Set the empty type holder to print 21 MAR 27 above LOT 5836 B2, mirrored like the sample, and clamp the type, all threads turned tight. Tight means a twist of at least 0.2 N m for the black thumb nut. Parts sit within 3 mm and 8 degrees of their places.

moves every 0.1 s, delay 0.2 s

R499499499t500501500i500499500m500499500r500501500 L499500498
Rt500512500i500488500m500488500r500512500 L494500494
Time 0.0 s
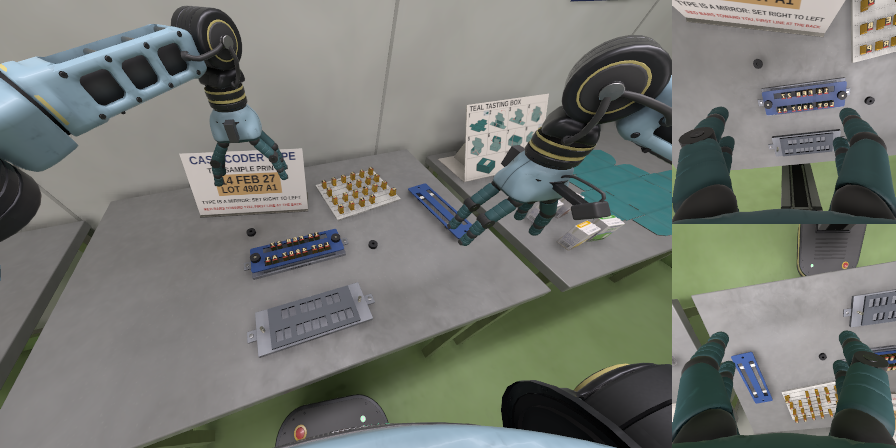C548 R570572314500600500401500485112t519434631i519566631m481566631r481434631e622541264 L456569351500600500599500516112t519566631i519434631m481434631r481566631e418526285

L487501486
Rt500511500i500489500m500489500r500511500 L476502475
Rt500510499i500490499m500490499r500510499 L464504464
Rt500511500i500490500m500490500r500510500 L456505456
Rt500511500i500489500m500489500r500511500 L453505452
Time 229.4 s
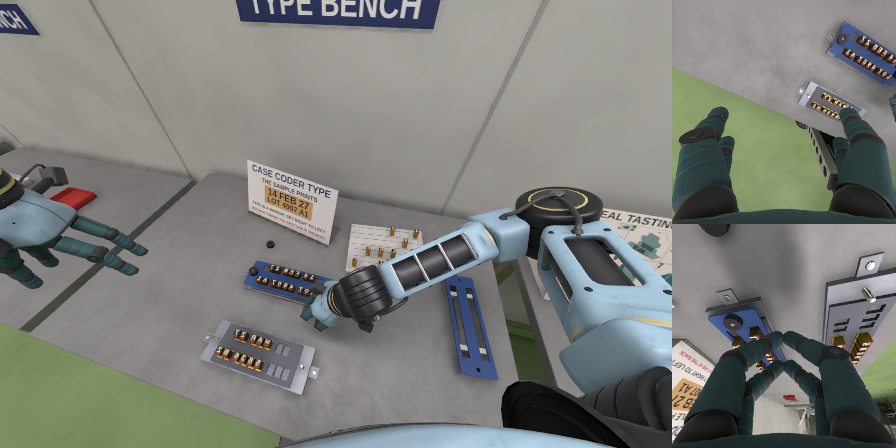C548 R485630301457588522454500411000t518493632i519507632m481506631r481493632e581563308 L403575299500600500599500516112t519566631i519434631m481434631r481566631e373542232

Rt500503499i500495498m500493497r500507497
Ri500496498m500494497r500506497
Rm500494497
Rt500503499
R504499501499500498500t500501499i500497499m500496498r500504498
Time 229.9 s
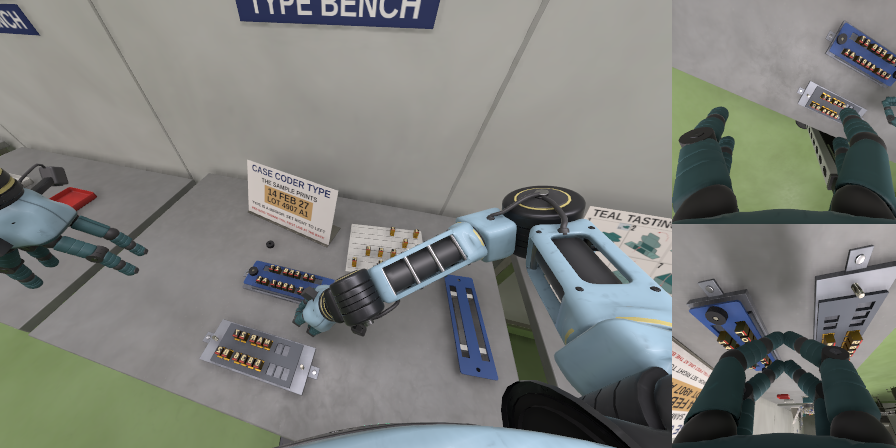C548 R484630300456587522455500411000t518494631i519506631m481506631r481494632e579563308 L403575299500600500599500516112t519566631i519434631m481434631r481566631e373542232

R512496504497500494500t500493500i500506500m500505499r500495499
R522493509495500490500t500484500i500516500m500516500r500484500
R531491512494500486500t500482500i500519500m500520500r500481500
R536490514492500483500m500516500
R538489515491500481500e509475499
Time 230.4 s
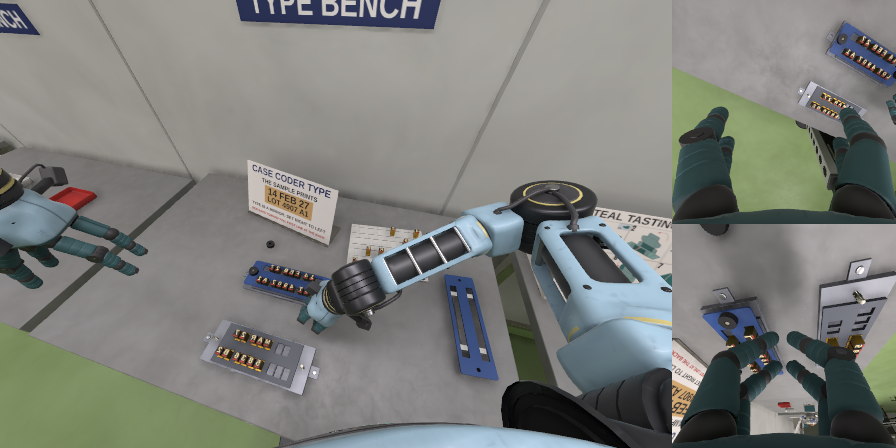C548 R490628302465592518455500411021t518480631i519517631m481517631r481483631e582559308 L403575299500600500599500516112t519566631i519434631m481434631r481566631e373542232

R539488516490500480500m500503500
R538489516491500480500
R535490514492500482500
R529492511493500486500t500501500m500499500r500501500
R521494507495500490500i500499500
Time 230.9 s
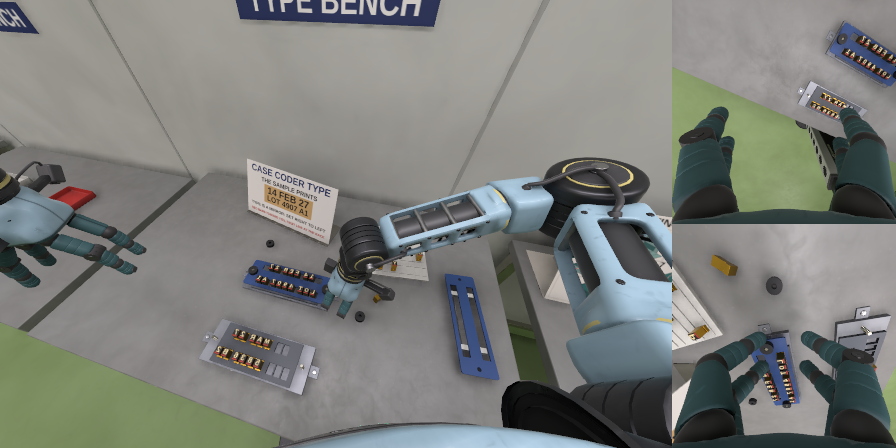C548 R506623308491599505455500411035t518474631i519526631m481526631r481474631e586549306 L403574299500600500599500516112t519566631i519434631m481434631r481566631e373542232

R512496504497500494500
hold
hold
R501500499
hold
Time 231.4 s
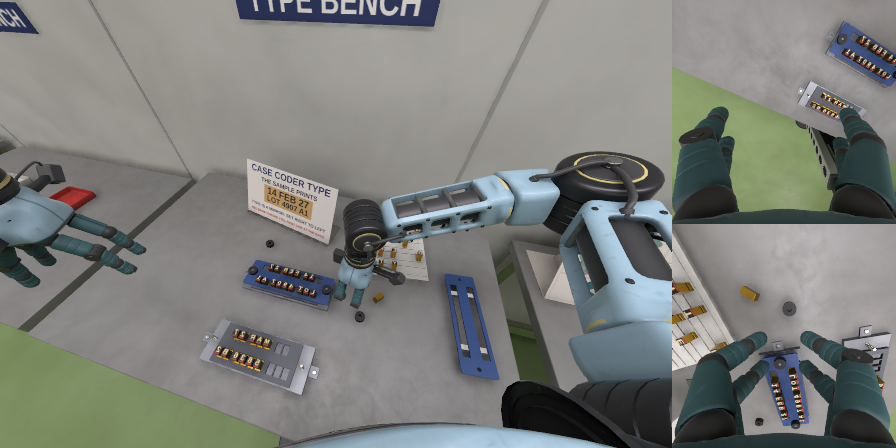C548 R512622310500600500455500411033t518475631i519525631m481525631r481475631e586548306 L403574299500600500599500516112t519566631i519434631m481434631r481566631e373542232

Rt500502500i500498500m500498500r500502500
R504501500502495503500t500504499i500494498m500494498r500507498
R507502501503489508500t500502500i500498500m500498500r500502500
R513504502505481514500t500505499i500492498m500492498r500508498
R518505503506474520500t500500501i500501501m500501501r500499501
R522506504505469524500e554509460
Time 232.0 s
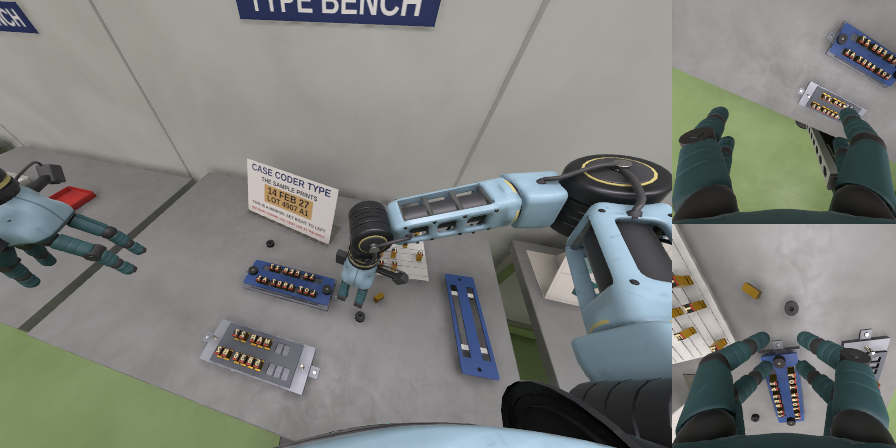C548 R513622311492600502465500406026t518478631i519521630m481521630r481479631e592549303 L403574299500600500599500516112t519566631i519434631m481434631r481566631e373542232

R524507505503467526500
R525508507501466526500t500499500r500498500
R525509509499466526500
R525511511496466526500
R524514512494467526500
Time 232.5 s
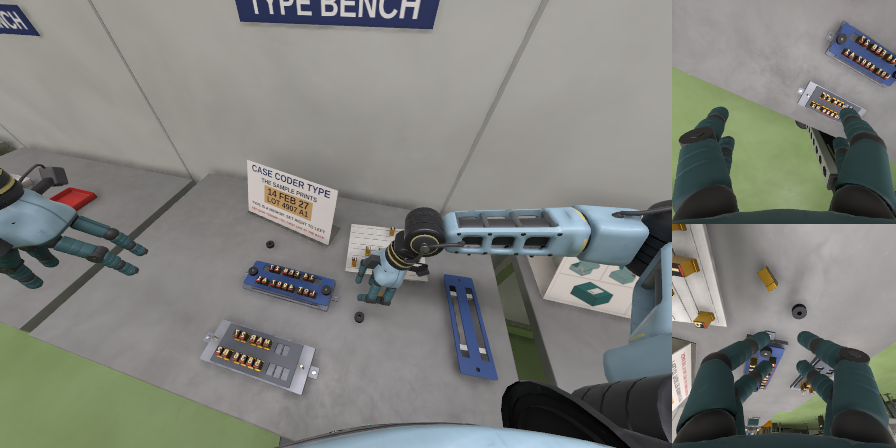C548 R522627313458590493512498401028t518478631i519522631m481522631r481478631e611555286 L403575299500600500599500516112t519566631i519434631m481434631r481566631e373542232

R522518511493469524500
R519522510493473521500
R513523506494480515500
R507522503496487509500
R503515500
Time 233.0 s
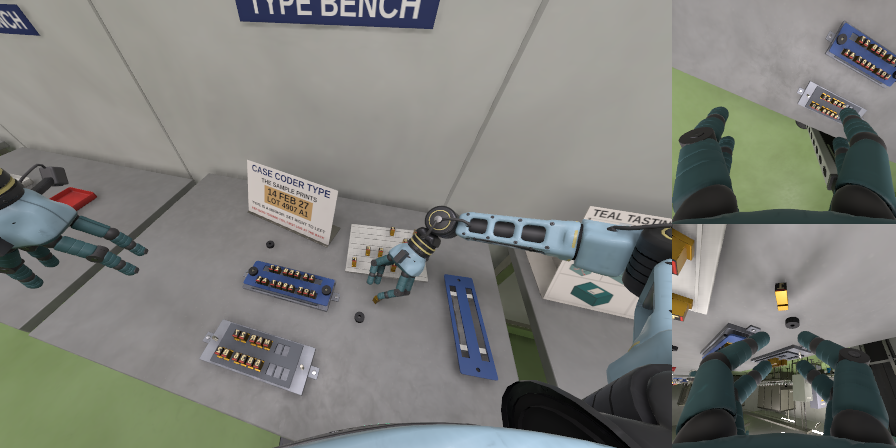C548 R530634317440571463552499415028t518478631i519522631m481522631r481478631e610562287 L403575299500600500599500516112t519566631i519434631m481434631r481566631e373542232

hold
hold
hold
hold
hold
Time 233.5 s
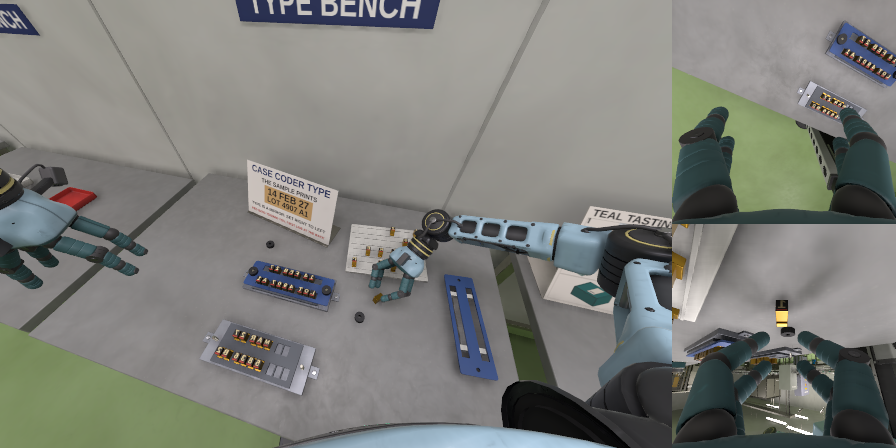C548 R531638317440568458557500418028t518478631i519522631m481522631r481478631e608564289 L403575299500600500599500516112t519566631i519434631m481434631r481566631e373542232

hold
hold
R500499500
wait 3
R500508500500500501500
R501517501
R501522501
R501521500
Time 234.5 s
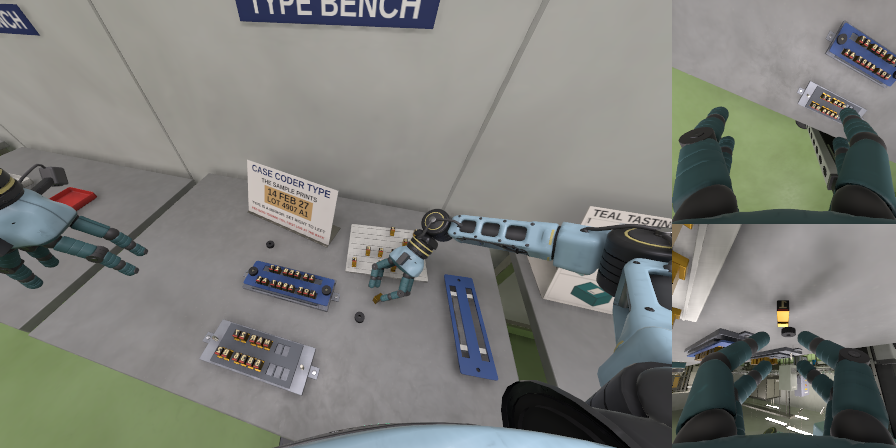C548 R531639318440568458557500418028t518478631i519522631m481522631r481478631e607566289 L403575299500600500599500516112t519566631i519434631m481434631r481566631e373542232

R500516499
R500510499
R500505499
hold
hold
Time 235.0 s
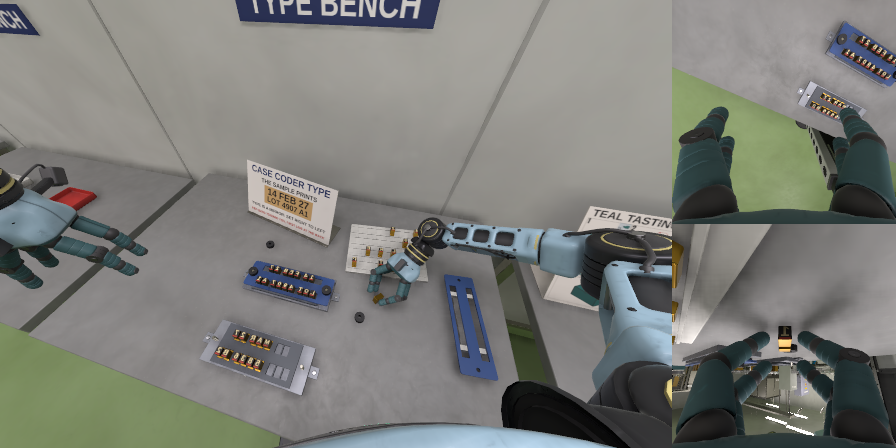C548 R531647318440568458557500418028t518478631i519522631m481522631r481478631e605569290 L403575299500600500599500516112t519566631i519434631m481434631r481566631e373542232

hold
Rt500505500i500495500m500495500r500505500
hold
Rt500505500i500495500m500494500
Rt500505500i500495500m500494500r500505500
Rt500505500i500495500m500495500r500505500
Rt500505500i500495500m500495500r500505500
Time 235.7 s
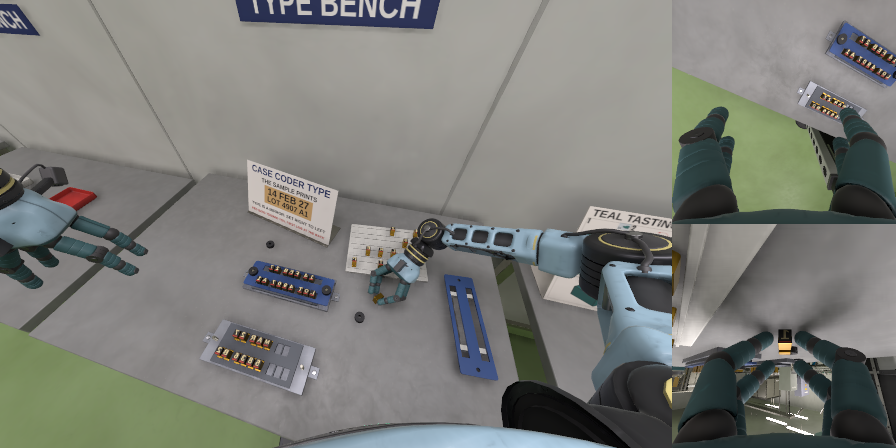C548 R531647318440568458557500418019t518483631i519518631m481517631r481482631e605569290 L403575299500600500599500516112t519566631i519434631m481434631r481566631e373542232

Rt500505500i500495500m500495500r500505500
Rt500503499i500494498m500494498r500505498
Rt500510495i500483492m500484492r500515493
Rt500513493i500478488m500481489r500519490
Rt500507496i500487494m500493496r500507496
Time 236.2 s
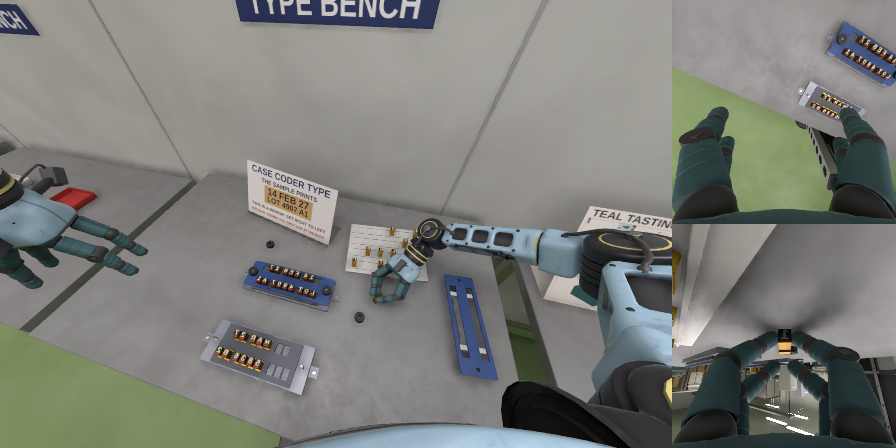C548 R531647318440568458557500418010t518487631i519514631m481510631r481489630e605569290 L403575299500600500599500516112t519566631i519434631m481434631r481566631e373542232

Rt500506497i500489495m500496498r500504498
Rt500508497i500488495m500495497r500505497
R501497498t500509496i500486494m500492496r500508496
R501494499t500510496i500485493m500491496r500509496
R501490499
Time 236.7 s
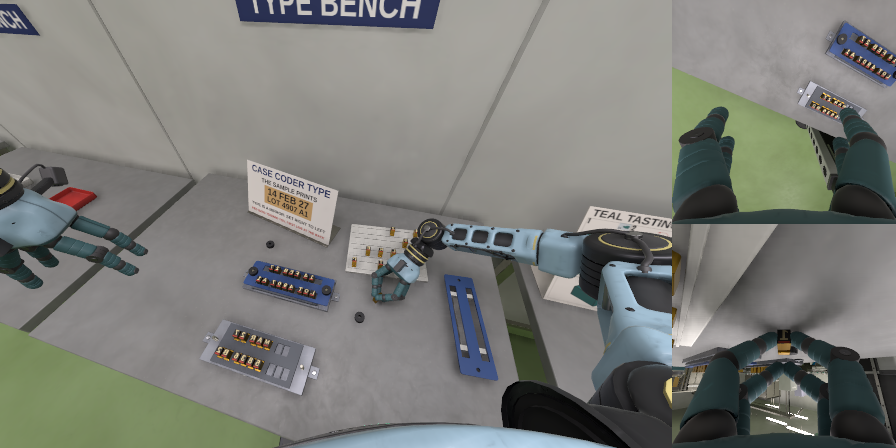C548 R531647318440568458557500418009t518488630i519513630m481506628r481493628e605569290 L403575299500600500599500516112t519566631i519434631m481434631r481566631e373542232

R500487499
R500483499
R500480499t500511496i500483492m500490495r500511495
R500478499t500513495i500479490m500486493r500514493
R501479499t500516493i500476487m500483490r500517490
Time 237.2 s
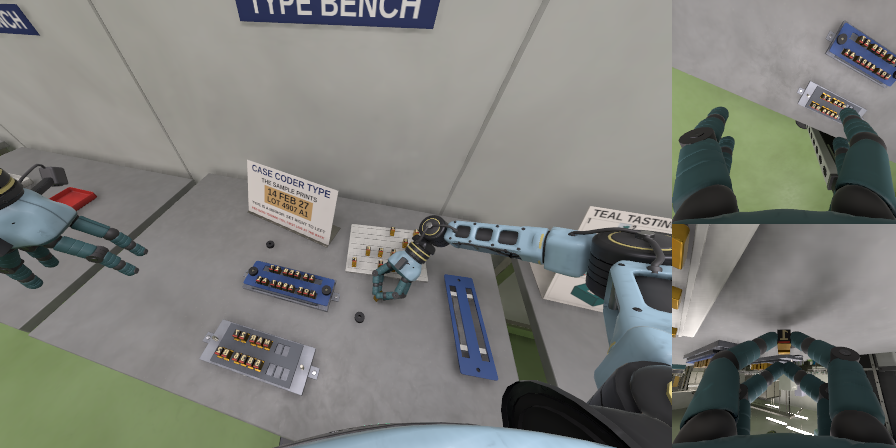C548 R531642318440568459557500418009t518488630i519513630m481505628r481494628e607566289 L403575299500600500599500516112t519566631i519434631m481434631r481566631e373542232

R500485499t500517491i500473485m500481488r500519488
Rt500519491i500471484m500479487r500521487
R500497499t500520490i500469481m500477485r500523485
hold
Rt500519490
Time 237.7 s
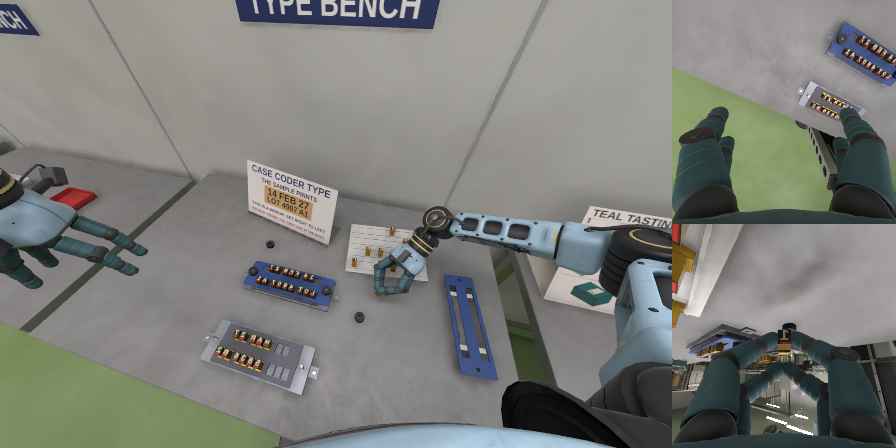C548 R531636318440568458557500418007t518489630i519513630m481505628r481494628e608564288 L403575299500600500599500516112t519566631i519434631m481434631r481566631e373542232

Ri500470482r500522486
R500499499501499499500
R499499499503498496500e497494505
R497498499506495492500
R495497499509493489500
R494497499511491486500
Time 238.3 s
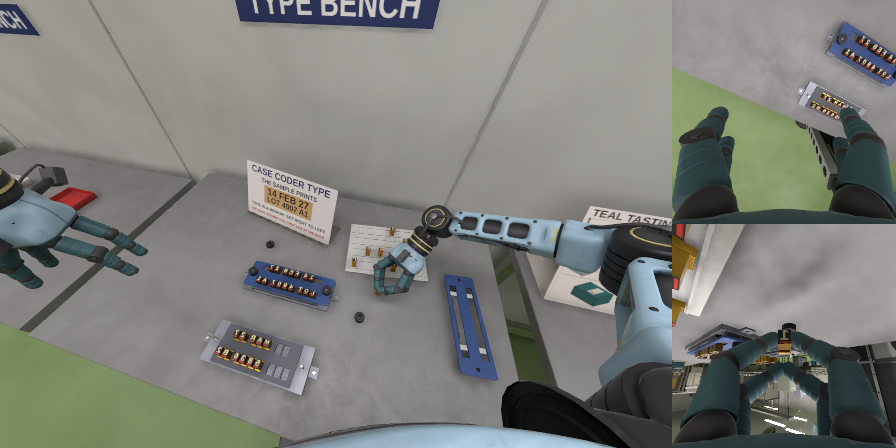C548 R531636318443571459559500419007t518489630i519513630m481504628r481494628e608562289 L403575299500600500599500516112t519566631i519434631m481434631r481566631e373542232

R494497498513490485500
R494497499514489485500
R495497498515489485500
R495497499515489486500
R495498498515489486500
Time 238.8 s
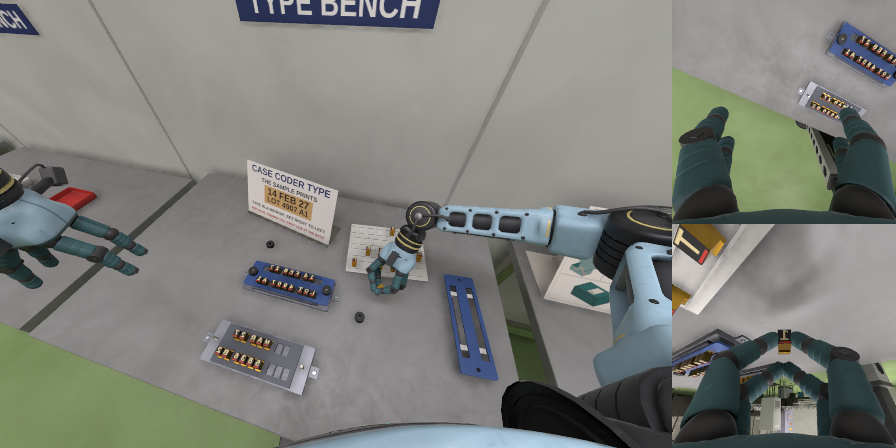C548 R529635318466588467570500429007t518489630i519513630m481504628r481494628e604558293 L403575299500600500599500516112t519566631i519434631m481434631r481566631e373542232

R495498498516489487500
R495498498516489487500
R496498499517489488500
R496499499517489488500
R497500498517489489500
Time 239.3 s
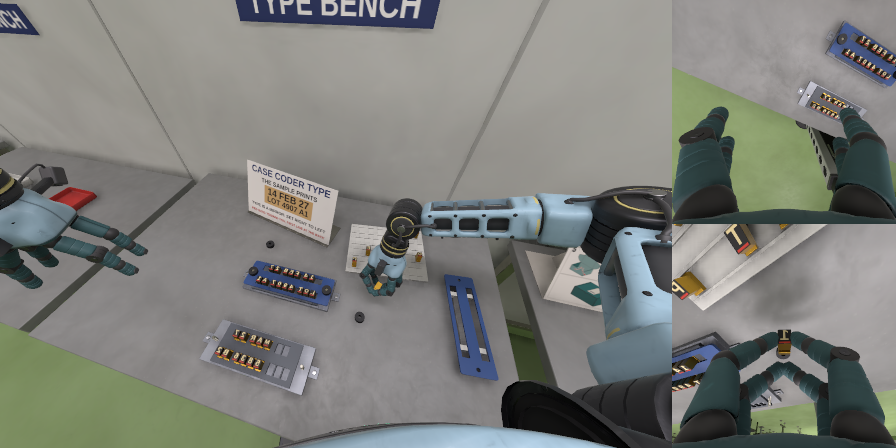C548 R527635318489598485581500441007t518489630i519513630m481504628r481494628e599554298 L403575299500600500599500516112t519566631i519434631m481434631r481566631e373542232

R497500498518489490500
R497501498518490490500e483492511
R497501499518490491500
R498502499518489491500
R498503499519489492500
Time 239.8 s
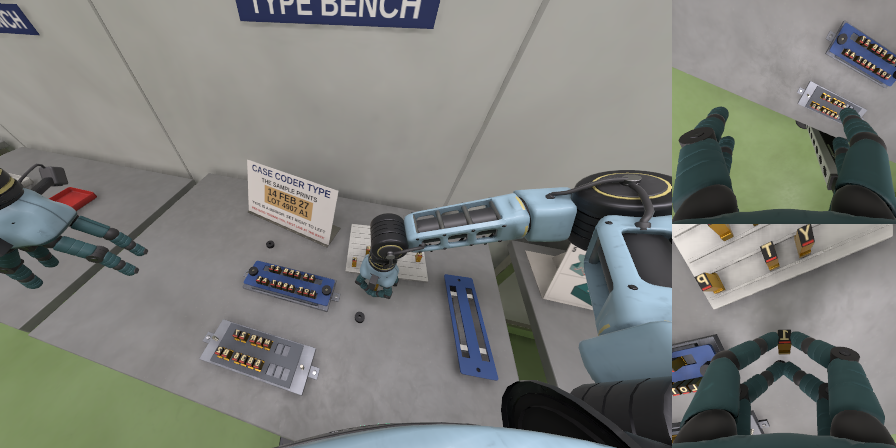C548 R526635318504600507588500453007t518489630i519513630m481504628r481494628e595552301 L403575299500600500599500516112t519566631i519434631m481434631r481566631e373542232

R499505499519489492500
R499507499518490493500
R499511499516491495500
R499515499512493497500
R500519500508496498500t500518491i500469481
